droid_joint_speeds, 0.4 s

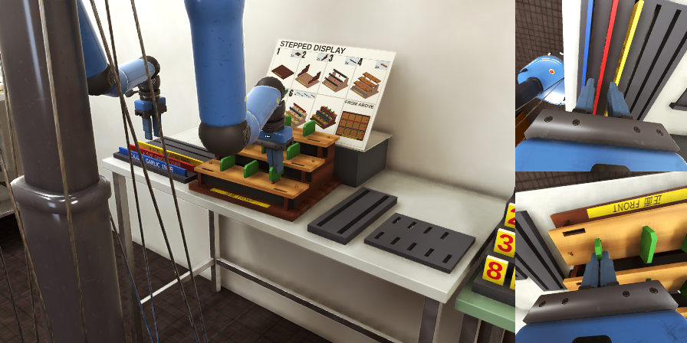R joints -12 -1 99 -3 -89 17, 463 -148 113, 17 -2 -99, 9 100 0, 7. L joints 16 21 69 0 -90 -117, 542 351 102, 0 0 -100, 98 -18 0, 27. Torso joints 845. Base. Camera -677 -716 636, 81 44 -39, 48 -88 0

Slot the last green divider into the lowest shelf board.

[0.00, 0.00, -0.09, 0.00, 0.09, 0.00, 1.00, 0.00, 0.00, -0.01, 0.00, 0.00, 0.00, 0.72, 0.000, 0.000, 0.000, 0.000]
